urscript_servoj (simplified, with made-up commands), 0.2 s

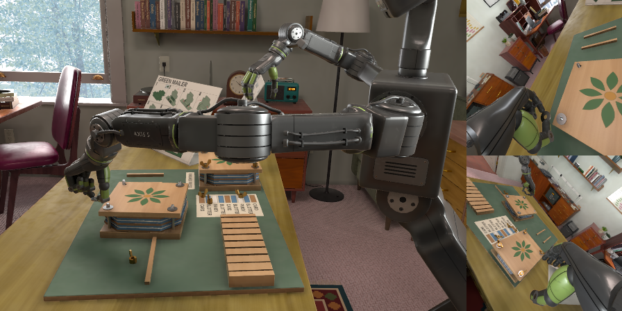R joints 106 64 -80 105 105 -74 -2, 462 -237 271, 0 -1 -100, 69 72 0, 65, tips 15 7 124, 21 87 125, 4 87 125, -13 87 121, -27 90 109. L joints 95 49 -104 60 104 -46 -9, 650 367 103, 0 -1 -100, -96 29 0, 8, tips 18 -30 107, 18 -62 108, 7 -44 66, -10 -40 58, -21 -41 53. Torso joints 396. Base. Camera 23 1074 508, 36 -88 -31, -92 -38 2
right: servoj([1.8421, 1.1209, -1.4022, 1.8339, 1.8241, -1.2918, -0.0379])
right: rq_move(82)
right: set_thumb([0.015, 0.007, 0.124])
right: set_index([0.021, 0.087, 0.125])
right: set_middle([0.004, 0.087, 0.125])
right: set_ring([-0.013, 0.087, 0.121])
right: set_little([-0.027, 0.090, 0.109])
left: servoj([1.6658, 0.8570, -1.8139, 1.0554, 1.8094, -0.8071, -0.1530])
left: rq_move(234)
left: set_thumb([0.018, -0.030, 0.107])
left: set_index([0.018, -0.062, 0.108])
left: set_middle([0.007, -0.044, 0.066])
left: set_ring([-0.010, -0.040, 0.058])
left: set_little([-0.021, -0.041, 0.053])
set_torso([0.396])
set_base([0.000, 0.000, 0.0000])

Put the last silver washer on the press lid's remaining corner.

right: servoj([1.8422, 1.1199, -1.4022, 1.8321, 1.8245, -1.2922, -0.0386])
right: rq_move(81)
left: servoj([1.6888, 0.7676, -1.8404, 1.0583, 1.7532, -0.8034, -0.0012])
left: rq_move(255)
left: set_thumb([0.018, -0.034, 0.104])
left: set_index([0.019, -0.056, 0.105])
left: set_middle([0.007, -0.044, 0.063])
left: set_ring([-0.010, -0.041, 0.057])
left: set_little([-0.021, -0.042, 0.051])
